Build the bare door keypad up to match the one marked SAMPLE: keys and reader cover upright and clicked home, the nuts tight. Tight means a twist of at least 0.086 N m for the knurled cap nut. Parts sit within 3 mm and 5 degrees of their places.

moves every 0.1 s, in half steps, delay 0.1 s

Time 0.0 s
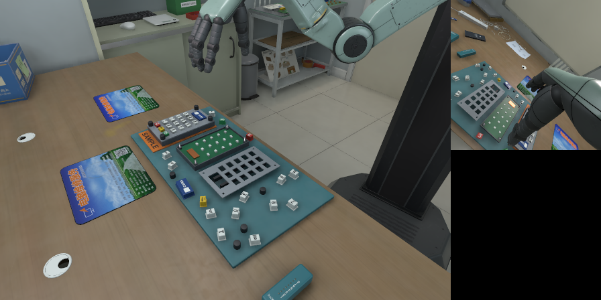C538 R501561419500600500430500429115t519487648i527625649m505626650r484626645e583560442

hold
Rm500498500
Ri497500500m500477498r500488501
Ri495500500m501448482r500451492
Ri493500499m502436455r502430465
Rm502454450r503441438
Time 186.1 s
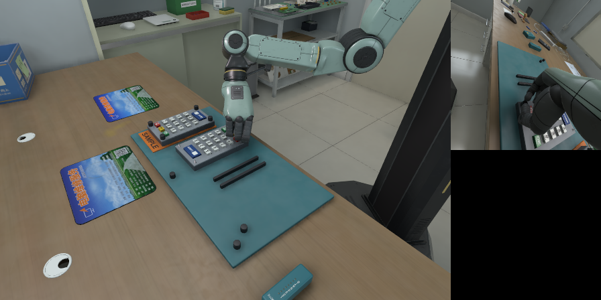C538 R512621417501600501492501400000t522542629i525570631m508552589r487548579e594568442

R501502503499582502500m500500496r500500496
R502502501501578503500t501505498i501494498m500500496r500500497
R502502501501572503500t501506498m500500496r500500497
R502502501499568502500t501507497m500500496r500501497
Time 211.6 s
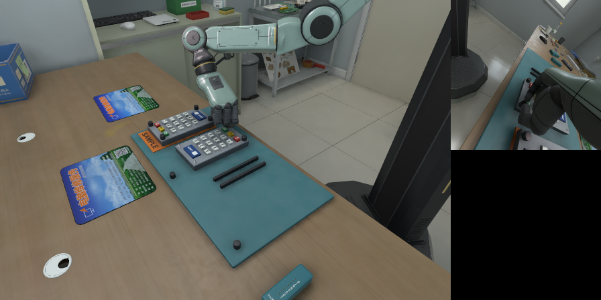C538 R498620434500600501550500413000t523541629i524568631m508553581r487550573e563549448

R502502501498502499500
R501504503497512501500t500504498
R501504506497540501500t501505498i501496498m500500499r500501499
R501502506498568499500t501505498m500500498r500501497
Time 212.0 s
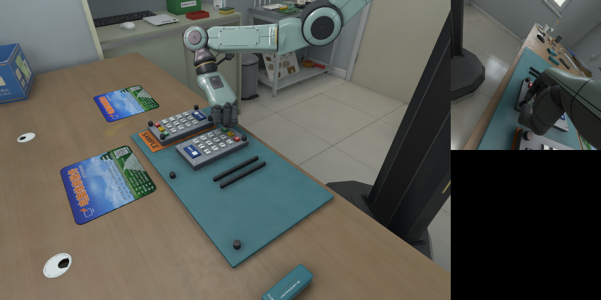C538 R498620435500600499543499410000t522542629i524569631m508553581r487550573e564550448

R501504506498582499500t501506498i501494497m500500497
R504504505499586502500m500500497r500501497
R504504505499586502500t501507497i501493496m500501497r500501498
R503504502500586500500t502507497r500501498
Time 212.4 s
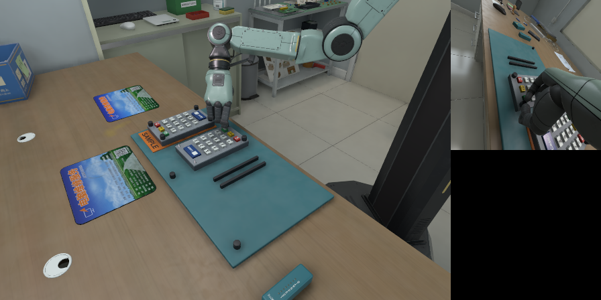C538 R498620435499600499482499402000t521542629i524569631m508553578r486551569e580561450

R503504502500582500500
R503504502500578500500m500500499
R504504500502574501500
R504504500503570499500
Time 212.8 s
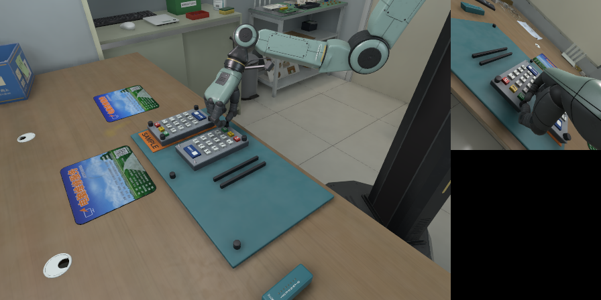C538 R498620436500600499429499430000t522542629i524569631m508554576r486552568e599569446

R503504499501566498500
R504502498500562500500
R504502498501560503500
R504504498502556501500
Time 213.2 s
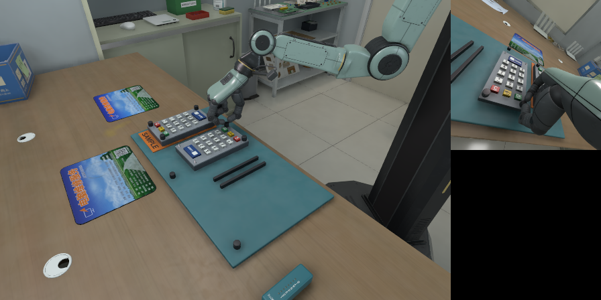C538 R499620437500600500404500472000t522542629i524569631m508554576r486552568e610572442

R502502497502554501500
R502502497500554500500
R501502498500554500500
R499502497502554501500
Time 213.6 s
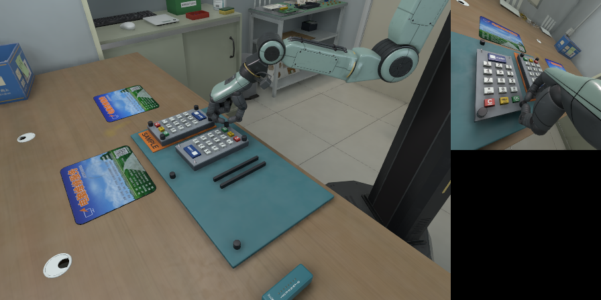C538 R499620437500600500401500514000t521542629i524569631m508554576r486552568e615573440

R500502496502556501500
R500502496500560500500
R499504497500562500500
R498504496500566500500
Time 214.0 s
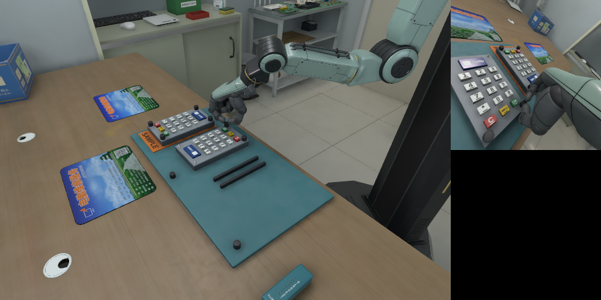C538 R500620437500600500416500555001t521542629i524569631m508554576r486552568e613573437

R498502496501570498500
R498502496501574498500
R498504496501578498500
R498502496501580498500
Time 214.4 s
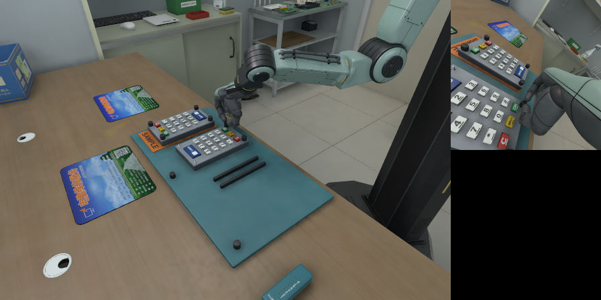C538 R501620436500600499457500590001t521542629i524569631m508554576r486552568e603570433

R495502497501568498500
R495502497501552498500
R497502498500530500500
Rt504508496i501493497
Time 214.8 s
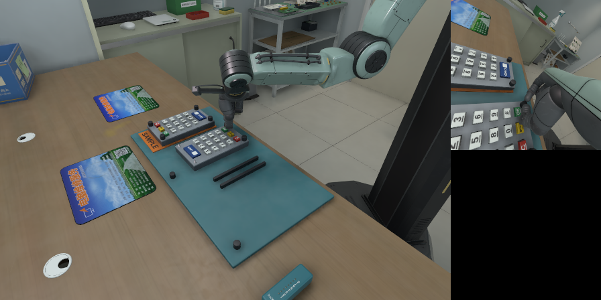C538 R501620436500600500501500600001t520542629i524569631m508554576r486552568e588565428

hold
hold
R496502500501496498500t502504499i501497499
R496502500500486500500t499500500i500499500
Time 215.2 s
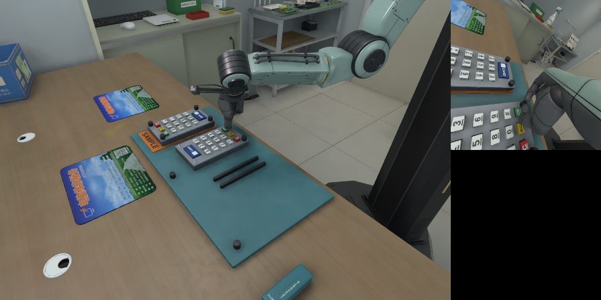C538 R501620436500600500503500600001t521541629i524569631m508554576r486552568e587564428

R494502501500458500500t499499500i500501500
R496502502500432500500
R499502502500424500500t500498500i500502500
R502500501500424500500t500498500
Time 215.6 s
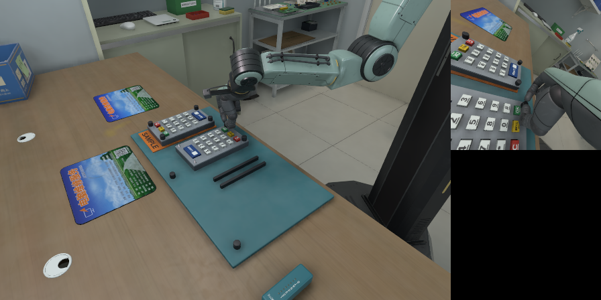C538 R500621436501600500467500594002t520541629i524570631m508554576r486552568e595568430

R499500502499424502500t500497500i499502500
R499500502501428503500t501499500i500503500m500499506r500498505
R499500502501434503500i500502500m500499507r500499506
R499500502499438502500t502501500m500500507r500499506
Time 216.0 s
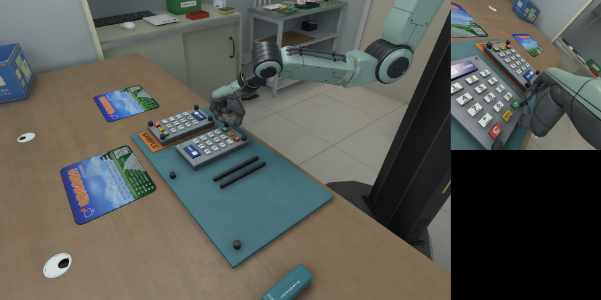C538 R500621436501600501422500562005t521538629i524573631m508553579r487550570e609572436

R499498502499440502500t501501500m499500507r500499506
R497498501499442502500m499500506r500498505
R497500501499446502500m500499505r500499504
R497500501499448502500m500500502
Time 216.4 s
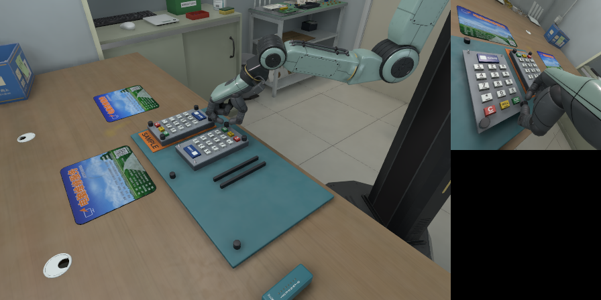C538 R499621436501600501402500522005t522539629i524573631m508553588r487549578e615573439

R500498500499448502500m500500501r500500502
R500498500497448501500m500500501
R498500499498446499500
R497500501500444500500
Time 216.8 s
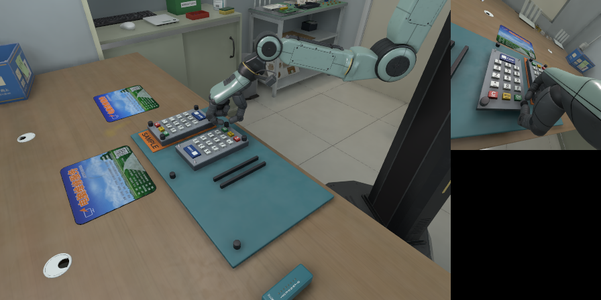C538 R499621436500600500402500482004t522539629i524573631m508552589r487549580e614573440

R497500501500442500500
R498500499498440499500
R498500499497436501500
R500500500497434501500
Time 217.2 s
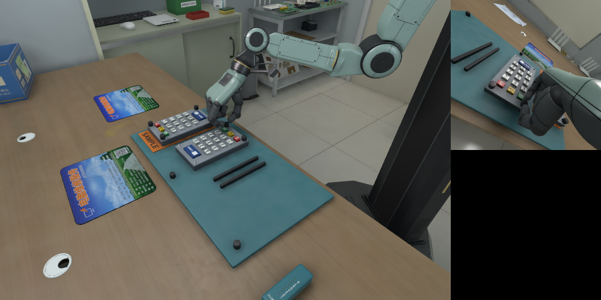C538 R499621436499600500420500440004t522539629i524573631m508552590r487549580e606571443

R500500500498428499500
R498500499498424499500
R498500499498420499500
R499500497499418497500
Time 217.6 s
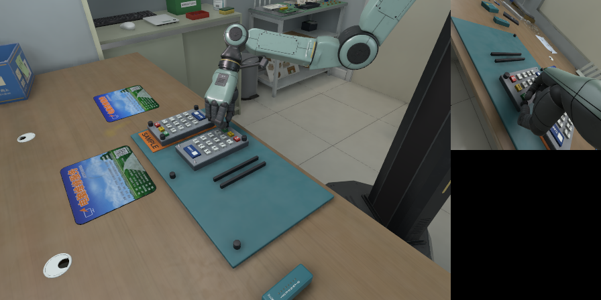C538 R499621436498600499464498407004t522539629i524573631m508552590r487549580e592567448

R499498497501418498500
R501498498501418498500
R502498497502418497500
R501498498502418497500
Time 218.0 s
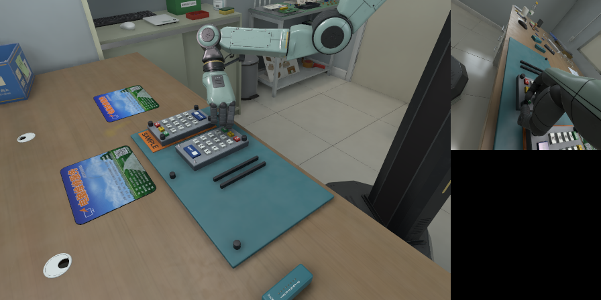C538 R499621435499600498527498404004t522539629i524573631m508552590r487549580e572556450

R501498498501420498500
R502498497501424498500
R504498498504434498500
R503498499504448498500
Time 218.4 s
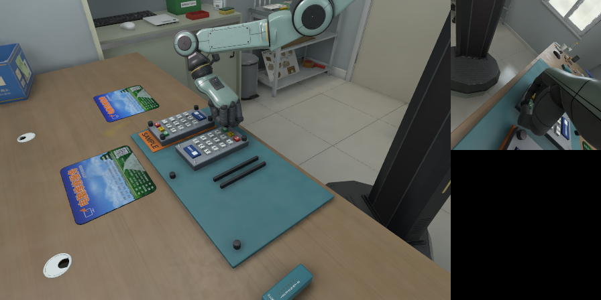C538 R499621435501600498576498435004t522539629i524573631m508552590r487549580e556543447

R500498500503472499500
R500498500
hold
hold
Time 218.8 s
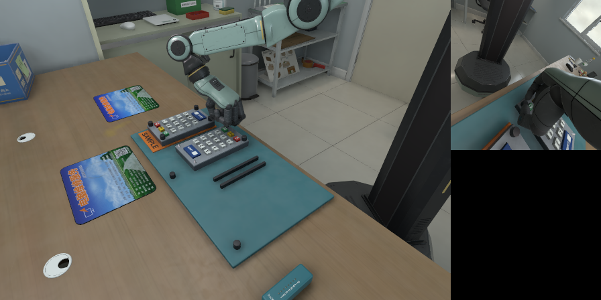C538 R499621435501600499586498450004t522539629i524573631m508552590r487549580e551538443

R500500500500502500500t500502500i500498500
R500502500500512500500t500505500i500495500
R500502500500540500500i500495500
R499500502500566500500t500504500i500499500
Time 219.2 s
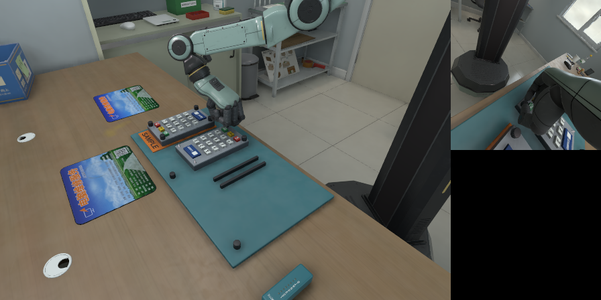C538 R499621435501600499582498443000t522542629i524571631m508552590r487549580e552538444

R499502502500578500500t500500499i500498499r500500499
R499502502500580500500t501502498i501496498m500500497r500500497
R499502502500582500500m500499496r500500496
R499502502499582502500t501503498i501495498
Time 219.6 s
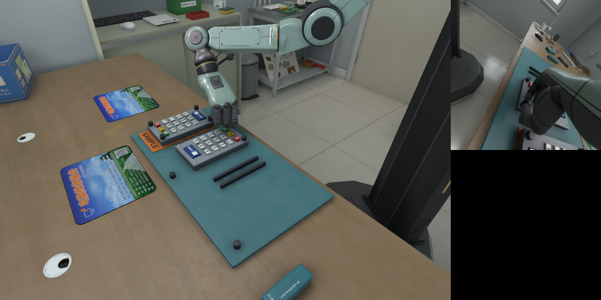C538 R499620435501600499537499407000t522542629i524570631m508552588r487549578e564550449

R501502503499582502500t501504498m500500496r500500497
R501502503499584502500t501505498i501495498m500500496r500500497
R501502503499584502500t502506497i501494497m500500496r500500497
R502502504499582502500t502507497m500500496r500501497
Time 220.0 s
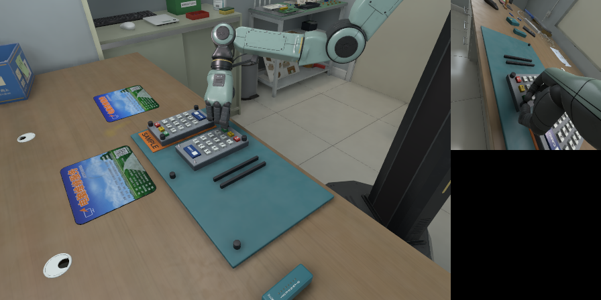C538 R498620435500600499474499403000t522542629i525569631m508552583r487549574e583562449

R502502504500578500500i501493497m500500496r500501497
R502502501502574501500
R502502501502570501500m500501497r500501497
R502502501503566499500
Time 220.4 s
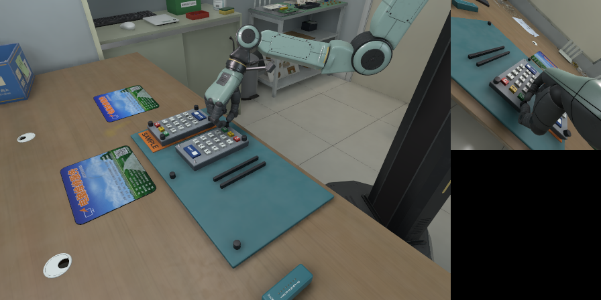C538 R499620436500600499425499434000t522542629i525569631m508552579r487550571e601570445

R502502501503564499500
R503502499502560501500m500501499r500501498
R503502499499556502500
R503502499499554502500
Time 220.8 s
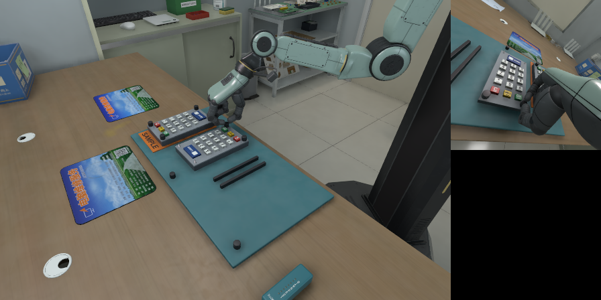C538 R499620436500600500403500476000t522542629i525569631m508553576r486551568e611572441

R503502499502554501500
R501502498503552499500
R501502498500552500500
R501502498500554500500
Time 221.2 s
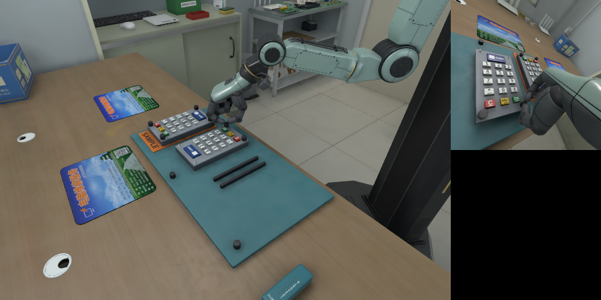C538 R499620437500600500401500516001t522542629i525569631m508554576r486551567e615573439

R501502498503556499500
R501502498503558499500
R501502498500562500500
R501502498500566500500
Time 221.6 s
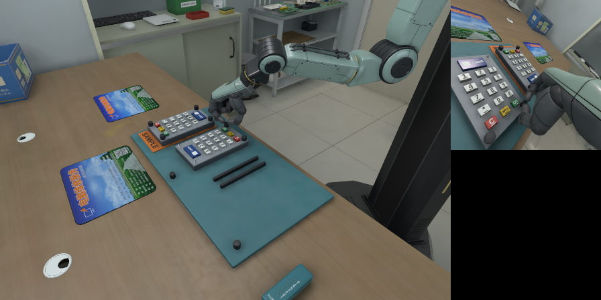C538 R500620437500600500417500556001t522542629i525569631m508554576r486551567e613573437

R499502497501570498500
R499502497501572498500
R499502497501576498500
R499502497501576498500
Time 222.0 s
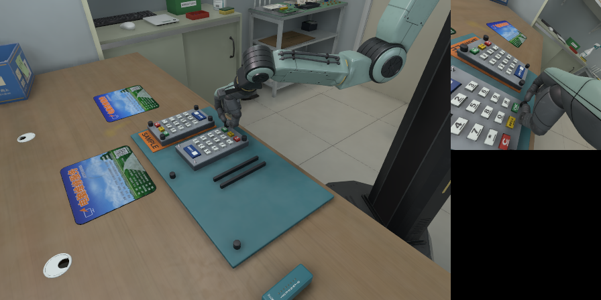C538 R500620436499600500458500591001t521541629i525569631m508554576r486551567e602570433

R499502497501566498500
R498502499501552498500
R498502499501530498500
hold
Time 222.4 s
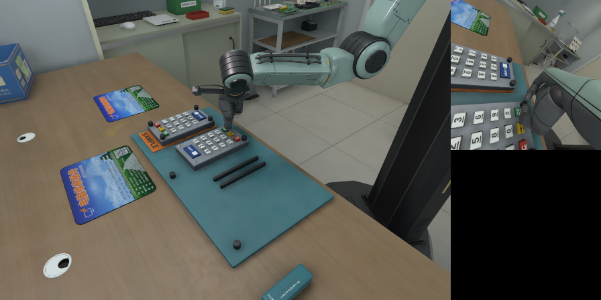C538 R501621436499600500502500600001t521541629i525569631m508554576r486551567e588565428

hold
R497502501500494500500t502506498i500496498
R497502501500484500500t501502499i500498499
R497502501500460500500t500499500i500501500
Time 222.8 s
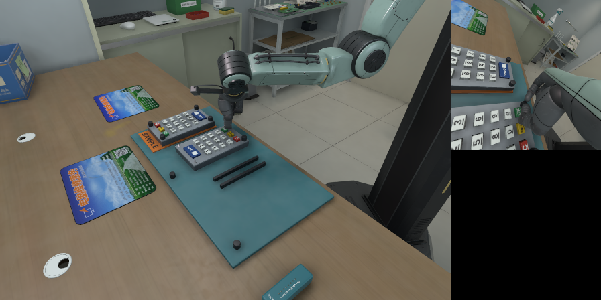C538 R501620436499600500500500600001t521541629i524569631m508554576r486551567e587564428

R497502501501434498500
R499502502501424498500t500498500i500501500
R499502502500422500500i500502500
R499500502499426502500t500497500i500503500
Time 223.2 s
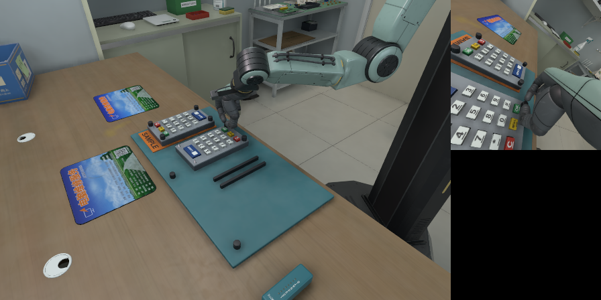C538 R500621436501600500454500589003t521540629i524570631m508554576r486551567e599569432

R499500502499428502500t500499500i500503500m500499502r500499502
R499500502499432502500m500499507r500498506
R501500503501438503500t501501500r500499506
R499500502501442503500m500500507r500499507
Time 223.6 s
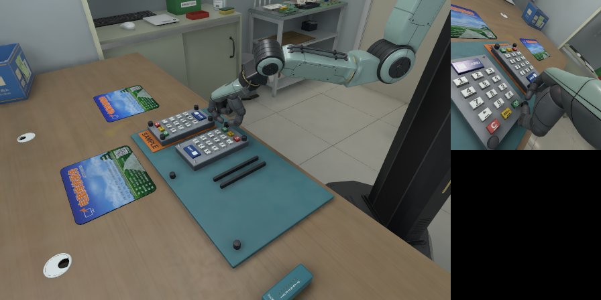C538 R500621436501600500415501553005t521539629i524573631m508552581r487550571e611572437

R500500500499444502500m500500507r500499506
R500500500499446502500r500499505
R497500501500448500500r500499503
R497500501500448500500
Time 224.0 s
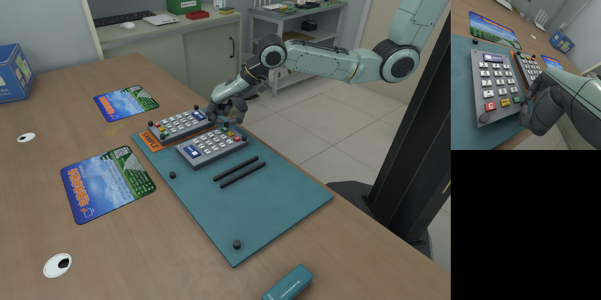C538 R500621436500600500401500513004t522539629i524573631m508552589r487549578e615573439

R497500501499448502500m500500501r500500501
R500500500498446499500
R500500500498446499500
R498500499500444500500
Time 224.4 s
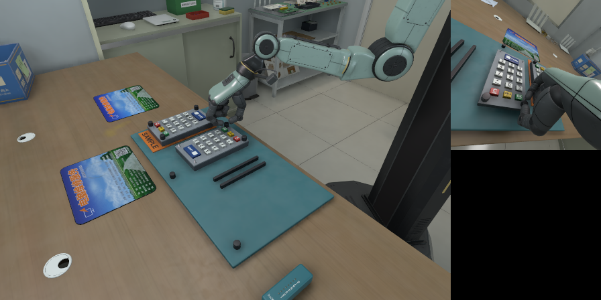C538 R499621436500600501404500473004t522539629i524573631m508552589r487548580e613573441

R498500499500440500500
R497500501497438501500
R497500501497434501500
R500500500498430499500
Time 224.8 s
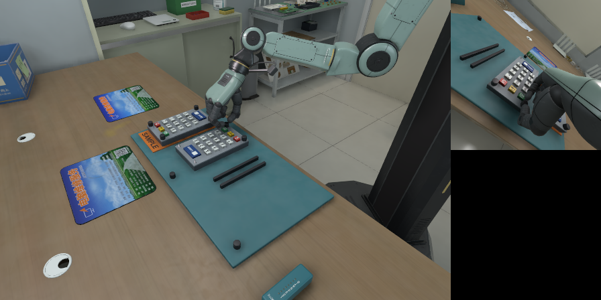C538 R499621436499600500427499432004t522539629i524573631m508552590r487548580e604571444

R501500498498424499500
R499500497498422499500
R498498499499420497500
R498498499501418498500
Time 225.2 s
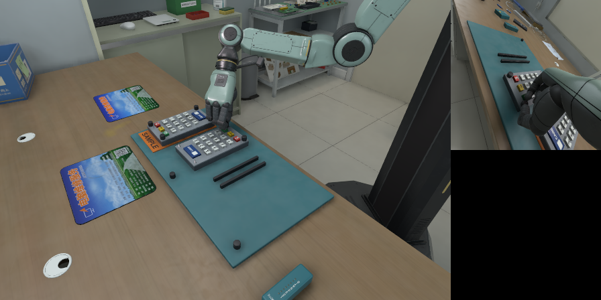C538 R499621436498600499476498403004t522539629i524573631m508552590r487548580e588565449

R499500497501418498500
R502500497502418497500
R502498497502420497500
R501498498502420497500
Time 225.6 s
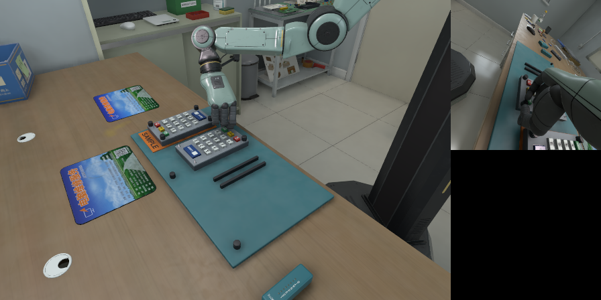C538 R499621435499600498538499408004t522539629i524573631m508552590r487548580e569554450

R503498499501422498500
R504498498501434498500
R504498498504450498500
R503498499504472498500
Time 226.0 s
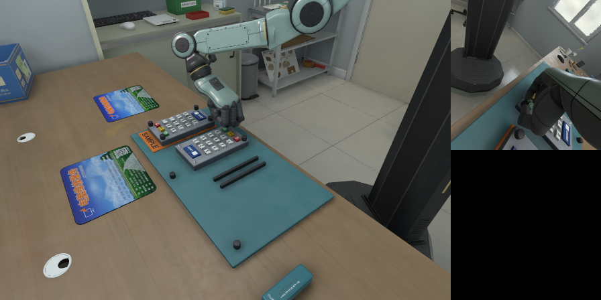C538 R499621435501600498580498440004t522539629i524573631m508552590r487548580e554541446

hold
hold
hold
R500500500500504500500t500503500i500496500
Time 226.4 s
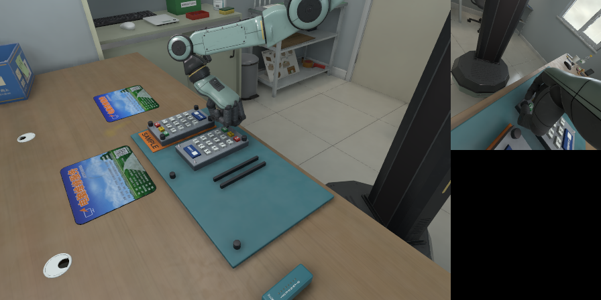C538 R499621435502600499584498446004t522539629i524573631m508552590r487548580e551538444

R498500499500512500500t500505500i500495500
R499500502502538501500i500494500
R499500502502566501500t500499500i500499500
R501502503499578502500t501500499i501497498m500500499r500500499
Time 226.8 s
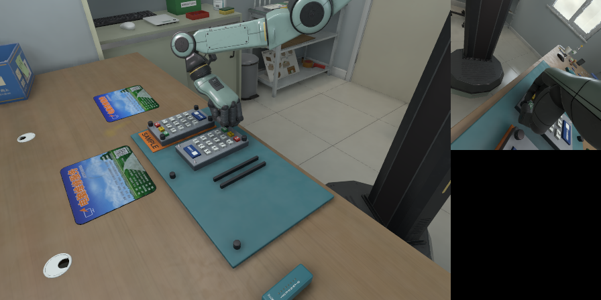C538 R499620435501600500571499430000t522542629i524570632m508552590r487548580e554541445

R498504503497580501500t501502498i501496497m500500497r500500497
R498502503499580502500t501504498i501495497m500500496r500500496
R498502503499582502500t500504498m500500496
R501502503499582502500t500505498i501494498m500500496r500500497
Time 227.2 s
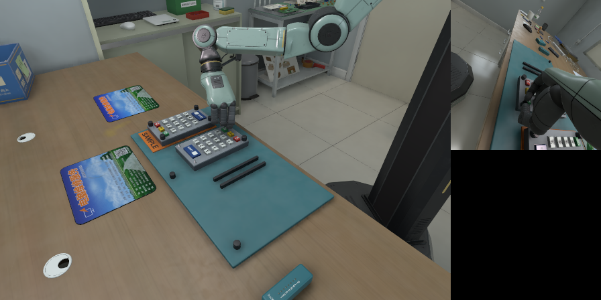C538 R499621435500600499518499402000t523542629i525570631m508552586r487548576e570554450

R501502503499582502500m500500496r500500497
R501502503499582502500t501506497i501493497m500500496r500500497
R501502503500582500500t501507497m500500496r500501497
R501502503500578500500m500500496r500501497
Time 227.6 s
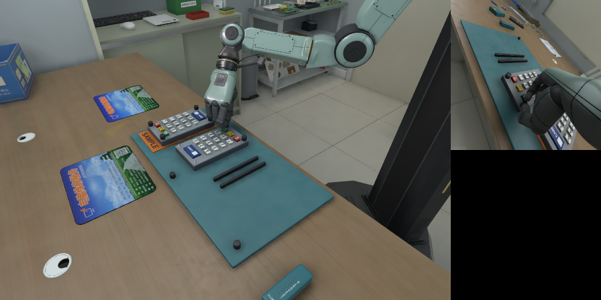C538 R499621436499600499457499410000t522542629i525569631m508553581r487549573e589565448

R501502503502572501500
R501502503502570501500m500501497r500501497
R502502501502566501500
R502502501500562500500
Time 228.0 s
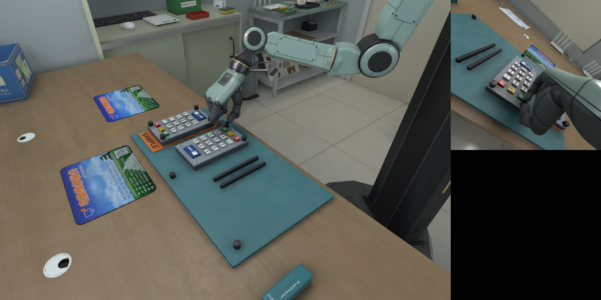C538 R499621436500600500416500446000t522542629i524569631m508553577r487550569e605571444

R500502500500558500500m500501499r500502499
R500502500502554501500
R500502500502552501500
R500502500500552500500
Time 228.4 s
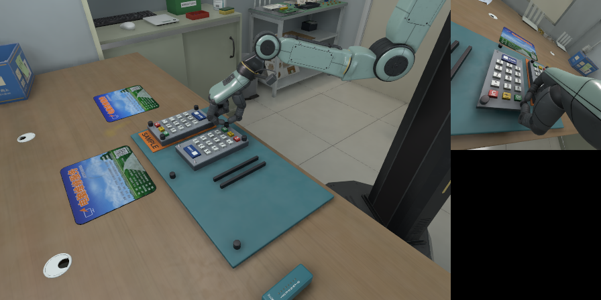C538 R499621436500600500401500487001t522542629i524569631m508554576r486552568e613573441

R500502500500552500500
R500502500500552500500
R500502500500552500500
R500502500501554498500
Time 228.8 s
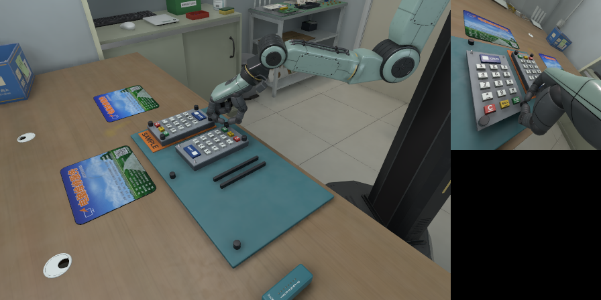C538 R499621436500600500404500528001t522542629i524569631m508554576r487552568e615573439

R500502500501558498500
R500502500500560500500
R501502498501564498500
R501502498501568498500
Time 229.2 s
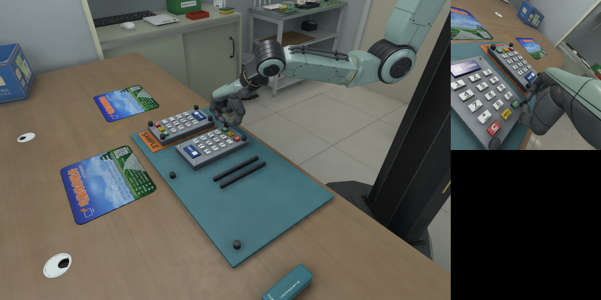C538 R500621436499600500425500567001t522541629i524569631m508554576r487552568e611572436

R499502497501572498500
R499502497501576498500
R499502497499576497500
R498502499499566497500
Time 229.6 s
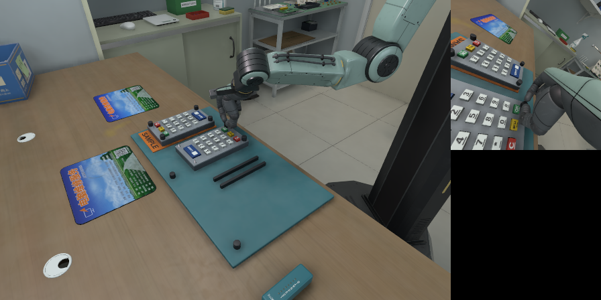C538 R500621436498600500473499596001t521541629i524569631m508554576r487552568e598569431

R498502499499550497500
R498502499499528497500
hold
hold
